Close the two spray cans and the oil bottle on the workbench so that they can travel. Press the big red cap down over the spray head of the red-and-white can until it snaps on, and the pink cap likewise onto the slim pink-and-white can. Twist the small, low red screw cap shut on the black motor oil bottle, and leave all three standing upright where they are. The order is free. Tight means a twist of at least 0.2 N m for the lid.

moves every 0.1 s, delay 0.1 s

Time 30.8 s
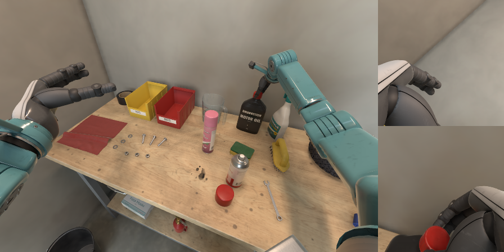C541 R579594417482597517566499575031t516524624i521570625m504570624e582566319 L451533327566493575575503434096t515512623i521394624m504394625e397590246

R500508499499536500500
R500507499498535500500
R500507499498529500500
R500507499499522499500
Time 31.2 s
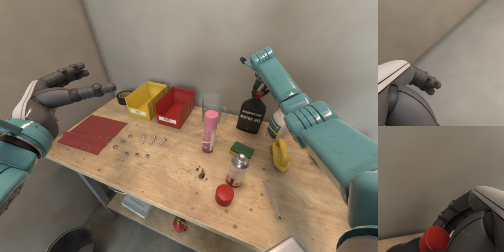C541 R579594417491597524594500535031t516524624i521570625m504570624e571563324 L451533327566493575575503434096t515512623i521394624m504394625e397590246

R500507499499512499500
hold
R501507499
hold
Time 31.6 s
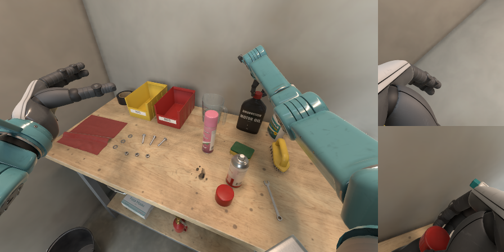C541 R579594417495597525598499521031t516524624i521570625m504570624e564558327 L451533327566493575575503434096t515512623i521394624m504394625e397590246

Rt502525493i499483496m500491498
R501504499t501509498i500494499m500497499
R501502499t500499500i500501500m500501500
R501501500t500499500i500501500m500501500
